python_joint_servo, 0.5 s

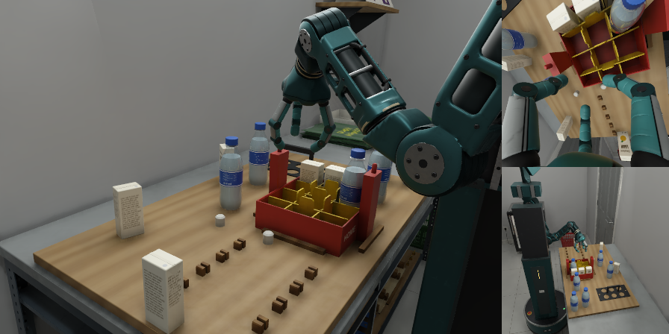R joints 103 12 120 -28 -85 -151, -85 -403 231, -15 -19 -97, 76 60 -24, 63, tips 0 -40 153, 34 20 153, -34 20 153. Torso joints 800. Base. Camera 595 -10 434, -76 -57 -32, -61 79 3
arm.servo_j([1.806, 0.217, 2.090, -0.490, -1.478, -2.628])
arm.gripper.move(0.063)
arm.move_thumb(0.000, -0.040, 0.153)
arm.move_index(0.034, 0.020, 0.153)
arm.move_middle(-0.034, 0.020, 0.153)
torso.move(0.800)
base.move(0.000, 0.000, 0.000)

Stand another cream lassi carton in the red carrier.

arm.servo_j([1.642, 0.308, 1.867, -0.384, -1.301, -2.605])
